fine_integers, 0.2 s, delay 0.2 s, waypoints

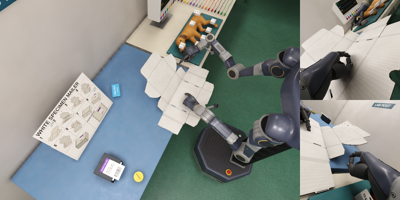R 619 -260 827, 28 38 -88, 52 71 48, 0, tips 33 78 95, 29 110 121, 5 40 64, -10 38 58, -22 37 55. L 461 36 786, 29 -20 -94, -77 53 -35, 0, tips 33 -78 95, 29 -111 121, 6 -40 64, -10 -38 59, -22 -38 55. Base. Camera 407 691 1923, 23 -42 -88, -88 -48 0
61936,-26045,82719,9012,27591,6996,0,3283,7762,9457,2919,10982,12139,525,4003,6413,-1015,3758,5844,-2201,3724,5488,46093,3578,78636,-13663,26053,-4763,0,3259,-7780,9476,2867,-11088,12101,556,-4035,6364,-997,-3804,5888,-2207,-3775,5466,0,0,0

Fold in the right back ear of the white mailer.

61427,-23512,79369,8261,27508,8028,0,3293,7730,9440,2929,10998,12133,522,3998,6503,-1019,3819,5870,-2172,3735,5490,45800,3908,77167,-13784,26374,-4073,0,3275,-7647,9602,2457,-8004,12693,559,-4036,6355,-1000,-3813,5876,-2186,-3777,5459,-34,-30,-3
